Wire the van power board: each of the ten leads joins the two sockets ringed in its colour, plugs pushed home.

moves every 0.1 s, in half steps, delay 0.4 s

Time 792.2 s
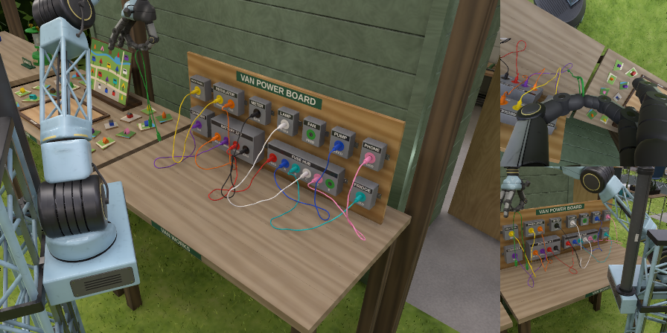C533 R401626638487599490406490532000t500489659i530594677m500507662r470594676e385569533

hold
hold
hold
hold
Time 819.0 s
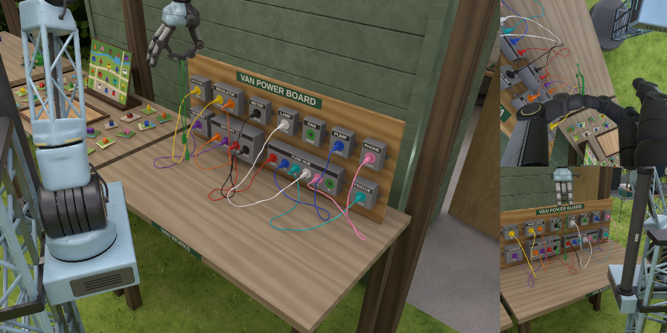C533 R448617589493599490408489463000t500489659i530595676m500507662r470595676e393544496

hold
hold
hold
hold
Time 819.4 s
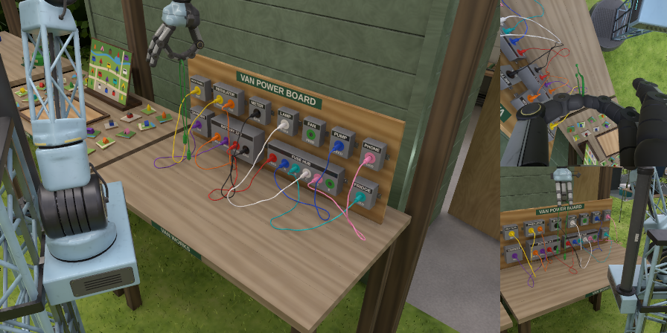C533 R448617589493599490408489463000t500489659i530595676m500507662r470595676e393544496

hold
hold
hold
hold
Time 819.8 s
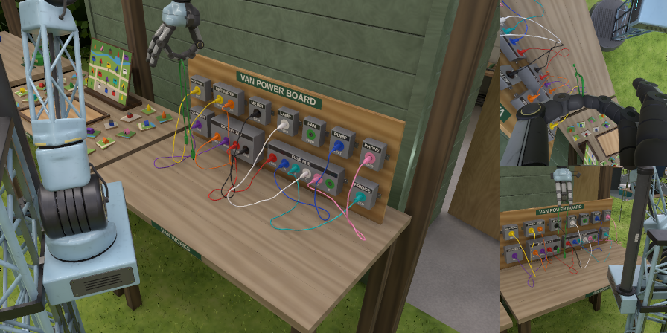C533 R448617589493599490408489463000t500489659i530595676m500507662r470595676e393544496

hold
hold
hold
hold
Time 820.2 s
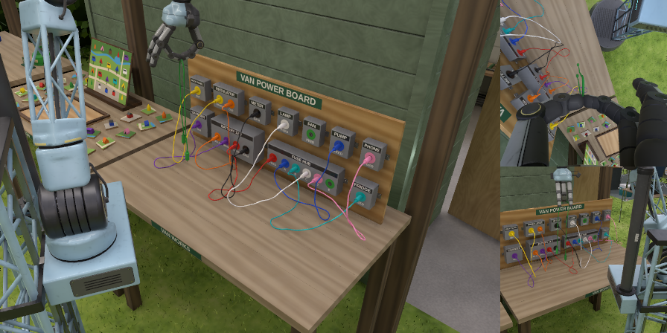C533 R448617589493599490408489463000t500489659i530595676m500507662r470595676e393544496

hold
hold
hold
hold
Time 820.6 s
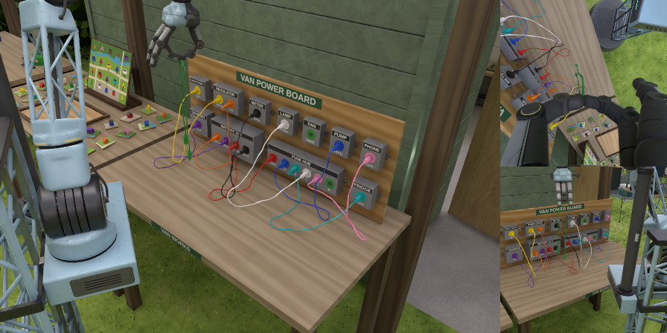C533 R448617589493599490408489463000t500489659i530595676m500507662r470595676e393544496

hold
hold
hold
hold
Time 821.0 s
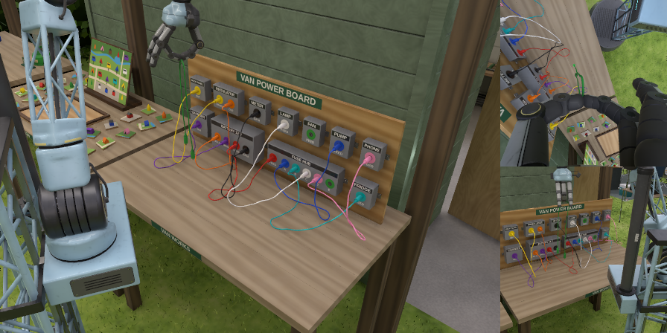C533 R448617589493599490408489463000t500489659i530595676m500507662r470595676e393544496

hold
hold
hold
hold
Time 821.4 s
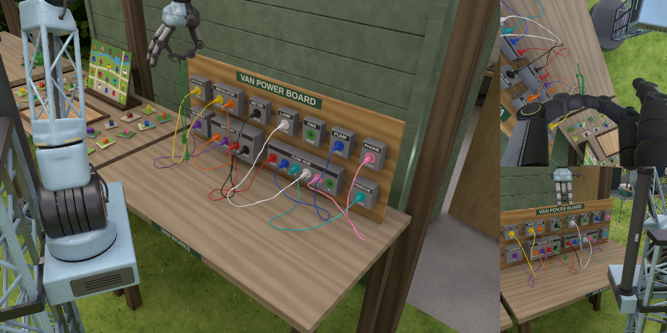C533 R448617589493599490408489463000t500489659i530595676m500507662r470595676e393544496

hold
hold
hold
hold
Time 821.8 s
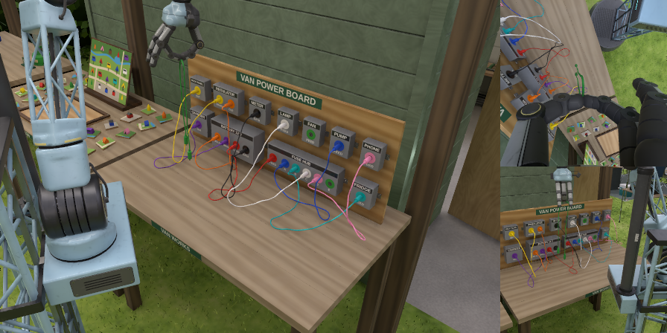C533 R448617589493599490408489463000t500489659i530595676m500507662r470595676e393544496

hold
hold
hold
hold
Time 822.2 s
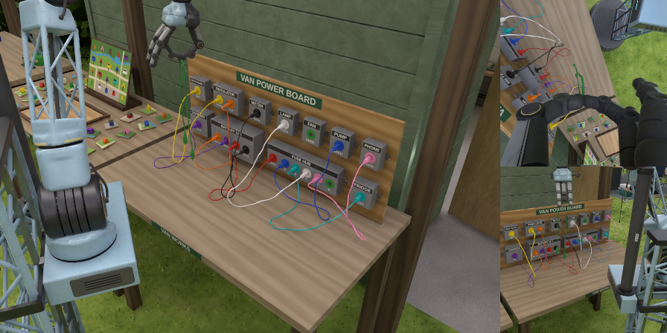C533 R448617589493599490408489463000t500489659i530595676m500507662r470595676e393544496

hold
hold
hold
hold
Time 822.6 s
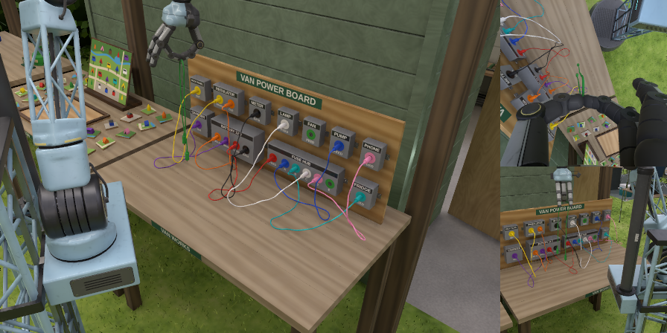C533 R448617589493599490408489463000t500489659i530595676m500507662r470595676e393544496

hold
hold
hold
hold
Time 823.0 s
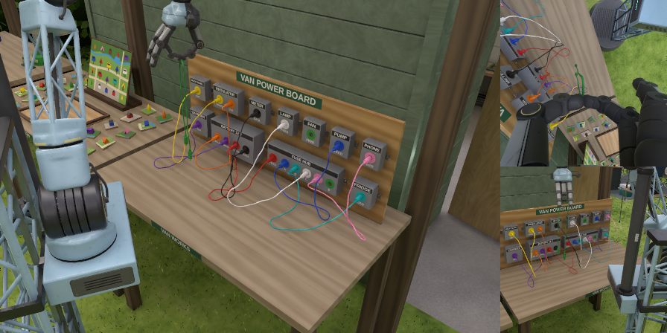C533 R448617589493599490408489463000t500489659i530595676m500507662r470595676e393544496

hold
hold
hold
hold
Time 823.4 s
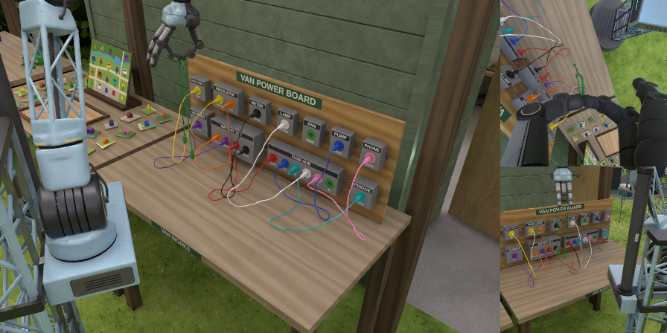C533 R448617589493599490408489463000t500489659i530595676m500507662r470595676e393544496

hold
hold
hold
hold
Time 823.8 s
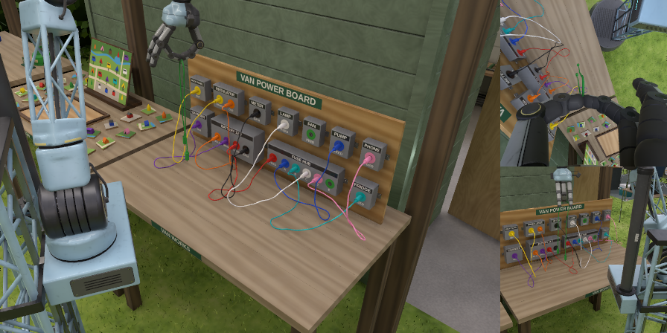C533 R448617589493599490408489463000t500489659i530595676m500507662r470595676e393544496

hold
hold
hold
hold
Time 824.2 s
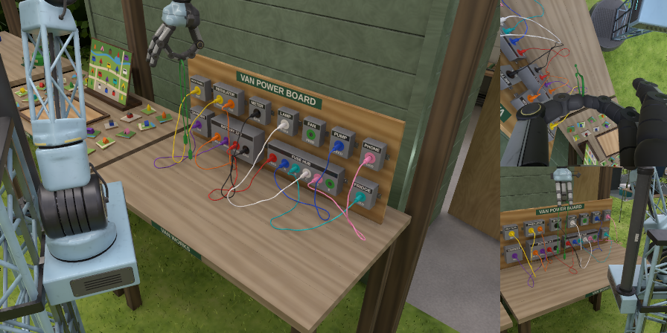C533 R448617589493599490408489463000t500489659i530595676m500507662r470595676e393544496

R514496495
R532494490500502500500
R555490483
R569488475501504501500
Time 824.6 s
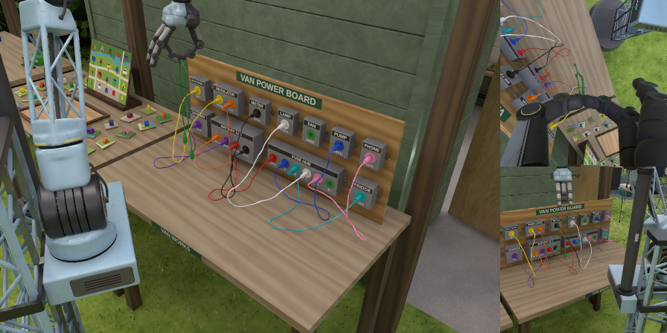C533 R448617589493599490408489463000t500489659i530595676m500507662r470595676e393544496

R585488460501508501500
R596490442503514500500
R597494425504518502500
R590498412504522502500
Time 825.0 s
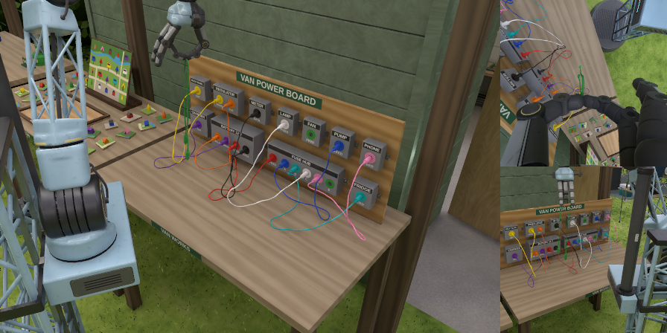C533 R454616587493599490407489464000t500489659i530595676m500507662r470595676e395544497

R588504401506526500500
R584510393507528502500t500513491m500478485
R579518388507528502500t500516489m500475481
R573526384506528500500t500518487m500472478e514486452
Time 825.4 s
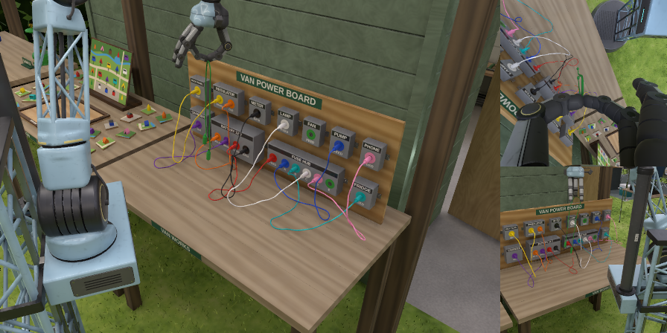C533 R473614575490599492405489472000t500489659i530595676m500507662r470595676e401543495

R565538384506528500500t500520485m500469474e511488455
R558546385506526500500t500522483m500466471e512488454
R555552382504528499500t500524482m500464468e514490452
R552554382504528499500e513492461
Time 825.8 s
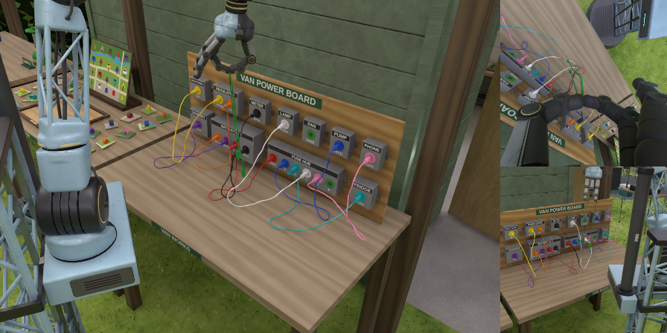C533 R491616553488599499401488491000t500489659i530595676m500507662r470595676e407539484

R549554388504526499500
R547552395506526497500t500523481
R534552412504522499500m500463467
R517552433504518499500
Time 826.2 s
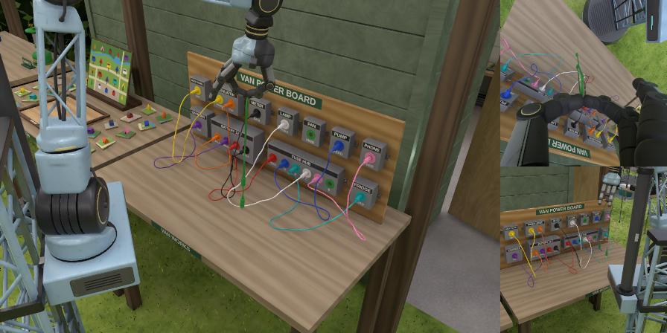C533 R504626529488599507401487511000t500489659i530594676m500507662r470595676e409537475

R500556459501516499500
R482558481501514499500
R464564503501514499500
R449572522503514497500
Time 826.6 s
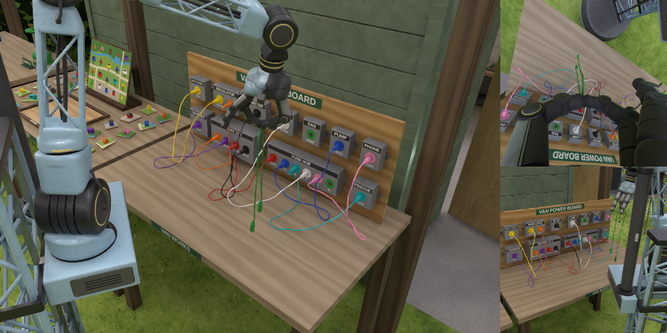C533 R513637506489599513405486528000t500490659i530594676m500507662r470595676e413536470

R435582538503514497500
R423590546501510499500
R417594551500506500500
R415596553e487506539
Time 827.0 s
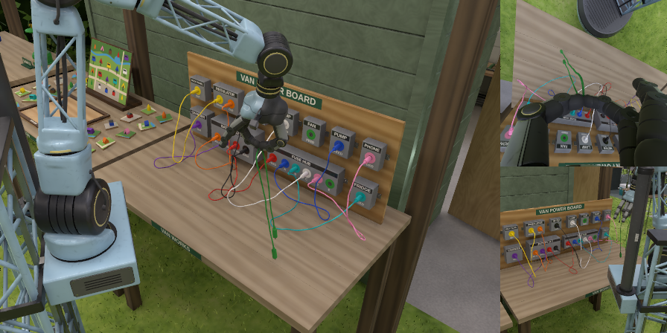C533 R510650501491598516409486538000t500490659i530594676m500507662r470595676e412535467

R414596551e486510556
R416596550
R417596551
R417598551
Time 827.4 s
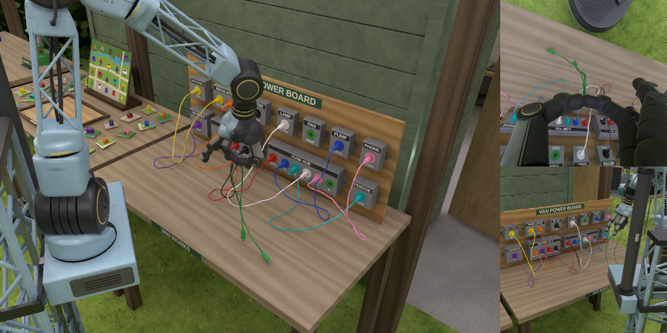C533 R495669511494598518412486545000t500490659i530594676m500507662r470595676e410535465

R417598551
R417596551
R417596551501500499500
R417596551
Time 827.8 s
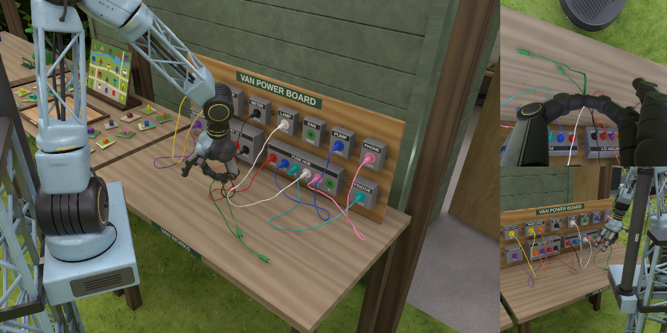C533 R477690522494598518412486545000t500490659i530594676m500507662r470595676e407538480

R418594550
R426588549
R433578542e499548579
R440568538e489548575
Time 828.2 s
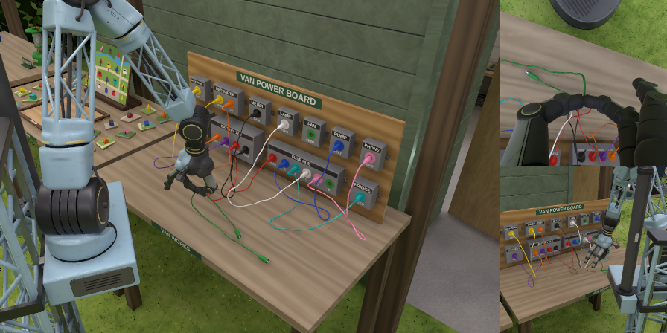C533 R459711533494598517412487545000t500490659i530594676m500507662r470595676e407544498

R447558534
R456550532m500464468
R466540525t500515487i500508496m500474478r500508496
R475530520t500498497i500517491m500497492r500519490
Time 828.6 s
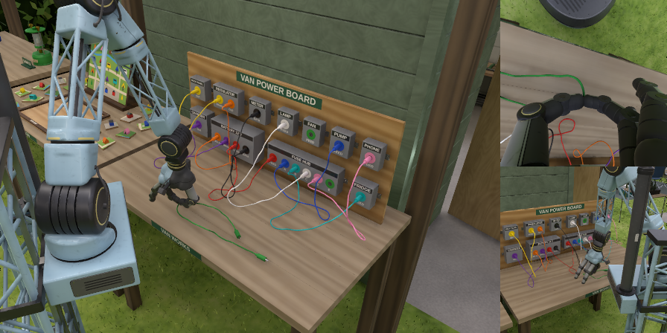C533 R443730543495598517412487545000t500490659i530594676m500507662r470595676e407554516

R485516511t500486500i500522487m500514498r500523486
R494502505t500484501i500520487m500518499r500520486
R499480501t500485501i500515488m500518502r500512490
R500460500t500493500i500509492m500508501r500510491
